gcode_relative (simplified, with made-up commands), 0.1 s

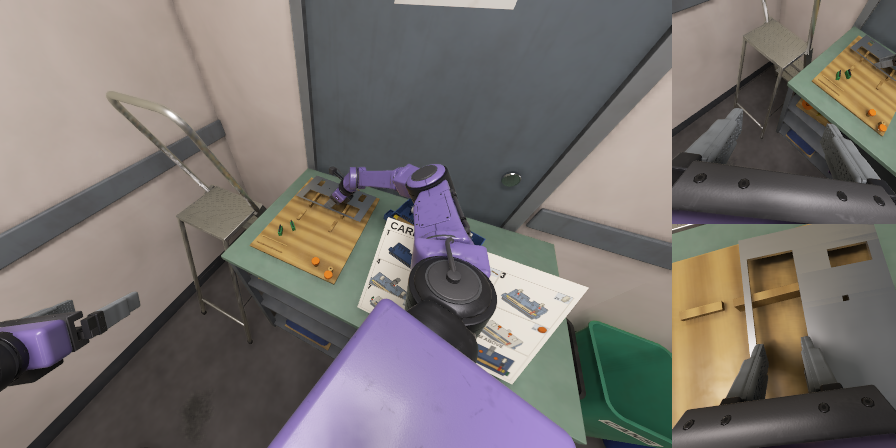R 590 -581 34, 55 11 -83, 20 -98 0, 41. L 503 100 327, 57 -48 -67, -65 -76 0, 94. Base. Head -49 49. Camera 102 -59 708, 43 -49 -75, -75 -66 0

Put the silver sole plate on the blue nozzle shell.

T1 G91 G1 X0.1 Y0.0 Z2.9 A0.0 B0.0 C0.0 S43.7
